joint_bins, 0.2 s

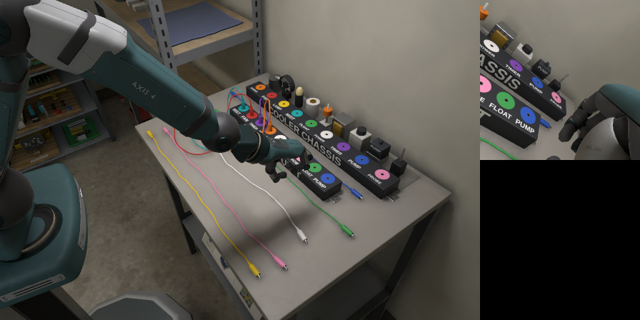R joints 9 23 118 -11 -5, 625 -79 968, 20 -8 -98, 97 -9 21, 11, tips 18 28 106, 17 65 108, 6 44 74. Torso joints 624. Base. Camera 349 -540 1537, 23 69 -69, 92 -38 -8

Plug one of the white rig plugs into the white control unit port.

138 136 122 134 96 30 128 128 128 128 128 128 128 128 128 128 128 128 128
